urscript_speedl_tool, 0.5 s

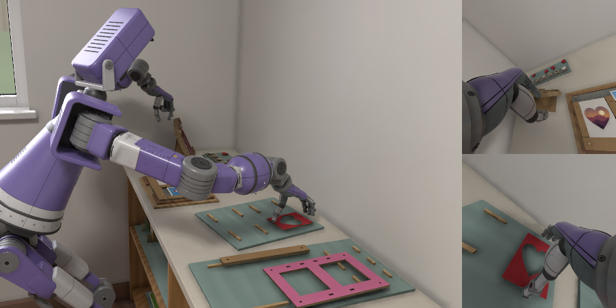R 220 625 1395, -2 100 6, 86 -2 51, 96, tips 15 -19 119, 21 116 117, 4 118 118, -13 120 113. L -257 408 1839, 0 100 0, -76 0 -65, 20, tips 15 -22 124, 15 -72 125, 7 -44 74, -10 -40 66. Base. Camera 661, 1 29 96, 100 -4 0

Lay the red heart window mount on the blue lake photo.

speedl(in_tool([-0.002, 0.000, 0.026, 0.00, 0.00, 0.00]), a=5) # right
rq_move(0) # right
set_thumb([0.000, 0.004, 0.002]) # right
set_index([0.000, -0.005, 0.003]) # right
set_middle([0.000, -0.005, 0.002]) # right
set_ring([0.000, -0.004, 0.003]) # right
speedl(in_tool([0.000, 0.000, 0.000, 0.00, 0.00, 0.00]), a=5) # left
rq_move(201) # left
set_thumb([0.000, 0.000, 0.000]) # left
set_index([0.000, 0.000, 0.000]) # left
set_middle([0.000, 0.000, 0.000]) # left
set_ring([0.000, 0.000, 0.000]) # left
set_base([0.000, 0.000, 0.000])
